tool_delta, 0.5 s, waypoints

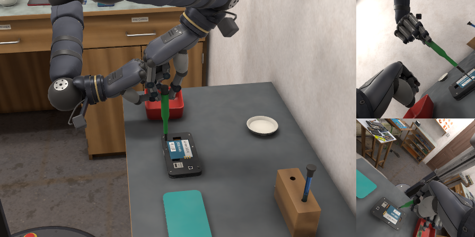R -27 464 781, -2 100 2, -97 -1 -24, 1, tips 16 37 124, 16 61 125, 7 45 63, -10 43 56, -22 42 51. L -29 528 894, 85 49 20, -51 86 5, 0, tips 21 -44 81, 17 -48 124, 6 -44 74, -10 -40 66, -23 -38 60. Base. Camera 1489, 0 56 83, 100 1 0

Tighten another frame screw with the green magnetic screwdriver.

R500500502500500500499t501518493i503482494m500500500r500499500l501499501 L500500500500501501500t501499500i500500501m500500501r500500500l500500500 B501500500
